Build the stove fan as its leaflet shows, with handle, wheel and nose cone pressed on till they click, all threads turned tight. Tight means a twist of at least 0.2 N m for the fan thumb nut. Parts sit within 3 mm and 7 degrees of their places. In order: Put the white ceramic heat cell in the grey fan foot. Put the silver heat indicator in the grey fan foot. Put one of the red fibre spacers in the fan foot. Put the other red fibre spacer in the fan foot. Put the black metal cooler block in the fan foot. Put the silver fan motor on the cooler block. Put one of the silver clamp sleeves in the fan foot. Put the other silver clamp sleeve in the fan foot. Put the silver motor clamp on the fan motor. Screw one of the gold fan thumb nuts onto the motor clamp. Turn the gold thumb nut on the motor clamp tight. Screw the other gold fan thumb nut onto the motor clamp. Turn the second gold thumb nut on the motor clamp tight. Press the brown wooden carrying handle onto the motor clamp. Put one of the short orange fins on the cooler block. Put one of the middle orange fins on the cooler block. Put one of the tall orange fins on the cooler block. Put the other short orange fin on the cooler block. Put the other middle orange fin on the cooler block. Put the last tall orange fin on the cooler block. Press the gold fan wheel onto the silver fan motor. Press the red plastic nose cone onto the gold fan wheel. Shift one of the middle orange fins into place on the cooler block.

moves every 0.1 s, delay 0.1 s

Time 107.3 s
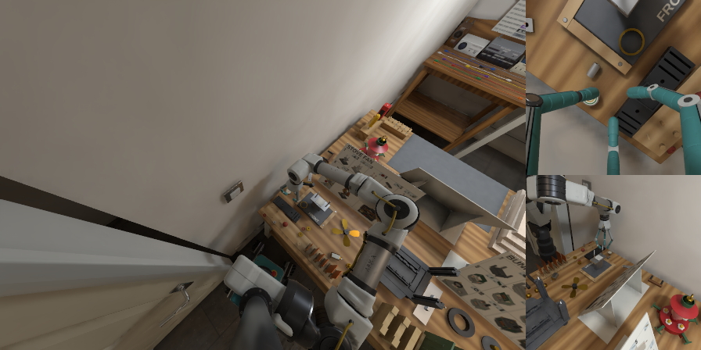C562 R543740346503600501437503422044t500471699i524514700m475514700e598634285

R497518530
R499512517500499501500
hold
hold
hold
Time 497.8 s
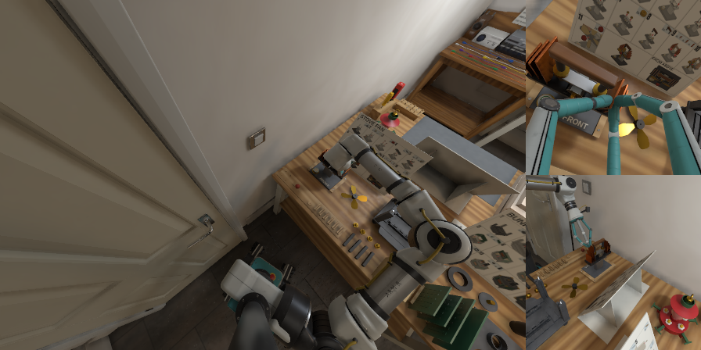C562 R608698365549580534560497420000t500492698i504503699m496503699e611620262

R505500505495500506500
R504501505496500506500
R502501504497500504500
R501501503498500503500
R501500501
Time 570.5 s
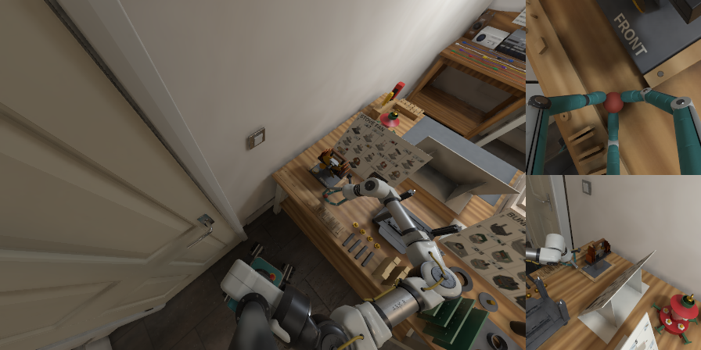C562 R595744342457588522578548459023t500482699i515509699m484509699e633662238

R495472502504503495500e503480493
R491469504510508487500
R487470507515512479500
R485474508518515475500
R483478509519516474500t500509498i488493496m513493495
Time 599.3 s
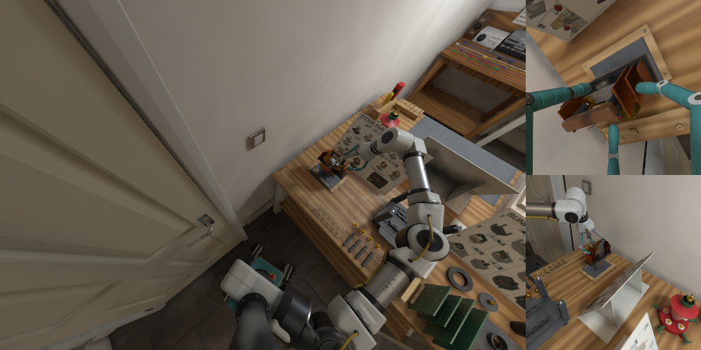C562 R611700373479594527460517410069t500459700i536520700m464521700e617640264

R500499498
R500499498
hold
hold
hold
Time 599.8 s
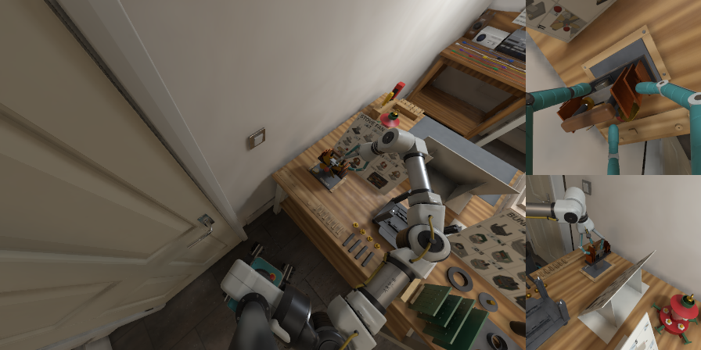C562 R612700372479594527460517410069t500459700i536520700m464521700e617640263

R499492498
R500486496t500497500i502501500m498501500
R501476495t500492500i507504500m493504500
R501471495t500487500i511507500m488507500
R500469496t500488500i511507500m489506500
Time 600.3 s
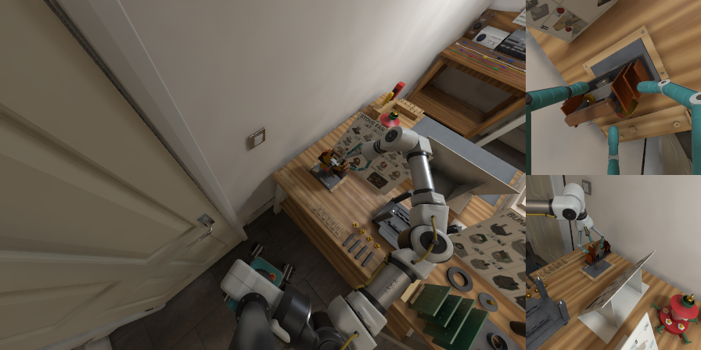C562 R612694371479594527460517410084t500451700i542524700m458524700e617637263

R498468496
R497464495
R495460494
R494462494e492481501
R494468495
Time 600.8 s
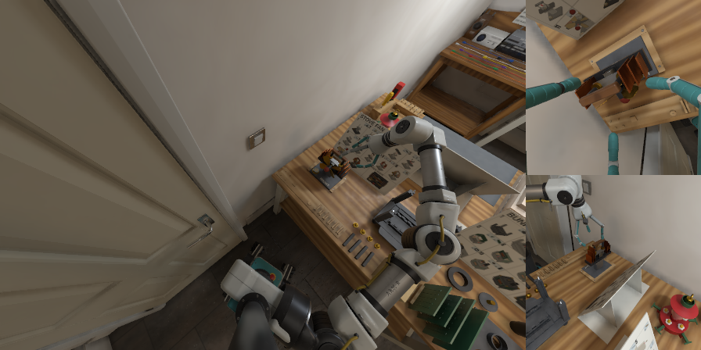C562 R612679369479594527460517410099t500444700i549528700m452528700e615630262

R496480497
hold
hold
R498498499
hold
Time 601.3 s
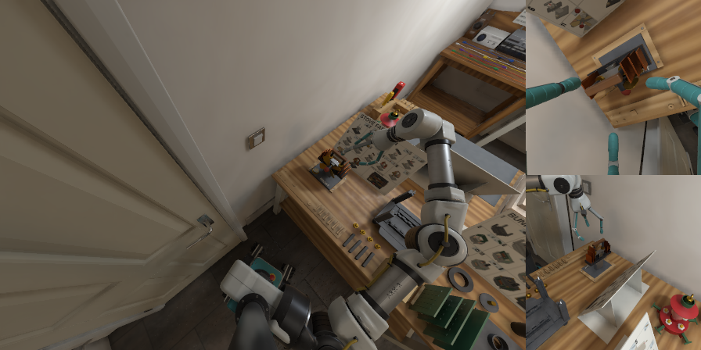C562 R611674368479594527460517410099t500444700i549528700m452528700e613626262

hold
hold
hold
hold
hold
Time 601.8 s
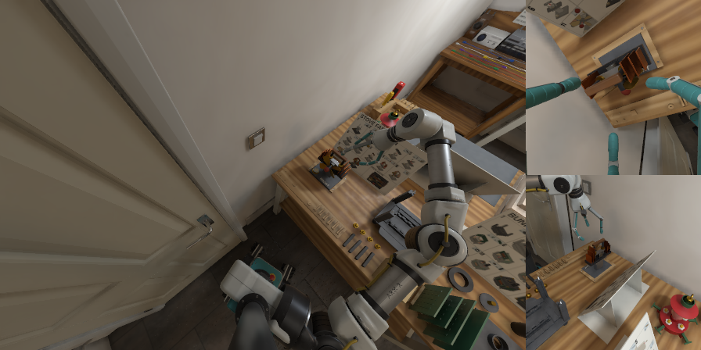C562 R611674368479594527460517410099t500444700i549528700m452528700e613626262

hold
hold
hold
hold
hold
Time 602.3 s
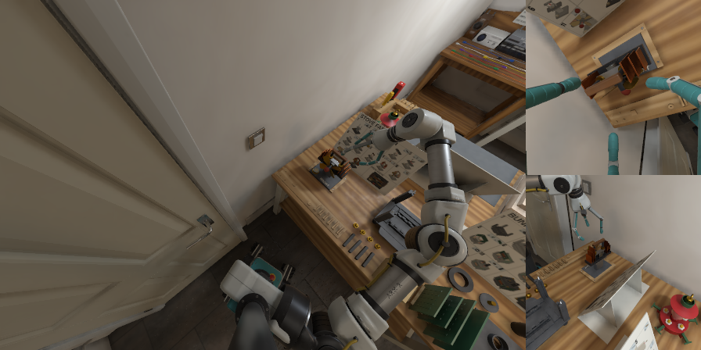C562 R611674368479594527460517410099t500444700i549528700m452528700e613626262

done
